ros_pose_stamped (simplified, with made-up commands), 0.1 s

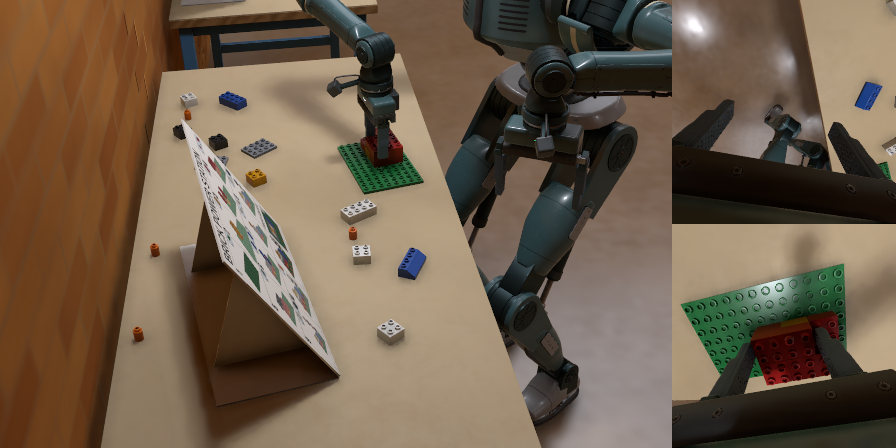R 315 -121 45, 1 0 -100, -32 -95 0, 70. L 370 379 199, 0 1 -100, 51 -86 -1, 110. Base. Camera 1271 1176 977, -45 -69 -58, -82 57 -4
right_pose: {position: {x: 0.3153, y: -0.1207, z: 0.0451}, orientation: {x: 0.987, y: -0.162, z: 0.004, w: 0.000}}
right_gripper: {position: 0.0705}
left_pose: {position: {x: 0.3704, y: 0.3789, z: 0.1993}, orientation: {x: -0.964, y: -0.266, z: 0.000, w: 0.003}}
left_gripper: {position: 0.1100}
base: {forward: 0.0000, left: 0.0000, turn_left: 0.000}

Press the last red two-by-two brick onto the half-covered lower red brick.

right_pose: {position: {x: 0.3153, y: -0.1207, z: 0.0551}, orientation: {x: 0.987, y: -0.162, z: 0.004, w: 0.000}}
left_pose: {position: {x: 0.3705, y: 0.3788, z: 0.1991}, orientation: {x: -0.964, y: -0.266, z: 0.000, w: 0.003}}
base: {forward: -0.0002, left: 0.0000, turn_left: 0.000}
